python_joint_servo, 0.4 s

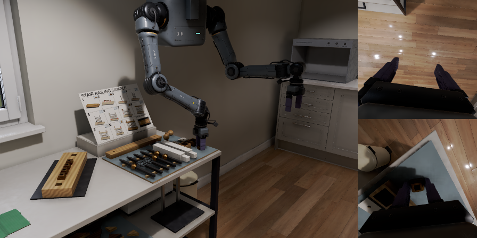R joints 18 12 -86 74 -37 -57 -132, 180 10 24, 0 1 -100, 95 -32 0, 40. L joints 22 4 8 80 2 -102 -11, 550 331 276, 0 0 -100, 0 100 0, 94. Torso joints 699. Camera 1301 -1176 698, -71 64 -30, 67 74 0
right.servo_j([0.317, 0.203, -1.510, 1.286, -0.647, -1.001, -2.310])
right.gripper.move(0.040)
left.servo_j([0.383, 0.066, 0.142, 1.390, 0.037, -1.779, -0.192])
left.gripper.move(0.094)
torso.move(0.699)

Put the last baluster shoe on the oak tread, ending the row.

right.servo_j([0.315, 0.210, -1.498, 1.308, -0.666, -1.016, -2.300])
right.gripper.move(0.020)
